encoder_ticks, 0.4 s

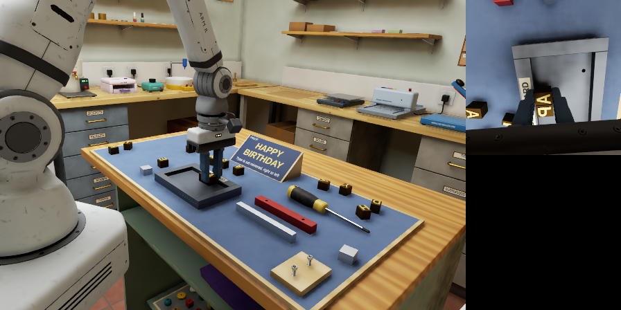R joints 22 25 129 -1 27 99, 432 -152 45, 0 -1 -100, -87 50 0, 25. Torso joints 542. Base. Camera -251 -420 360, 90 28 -33, 32 -95 5
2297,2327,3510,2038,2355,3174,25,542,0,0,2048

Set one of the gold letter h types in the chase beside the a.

2297,2318,3509,2038,2364,3174,40,542,0,0,2048
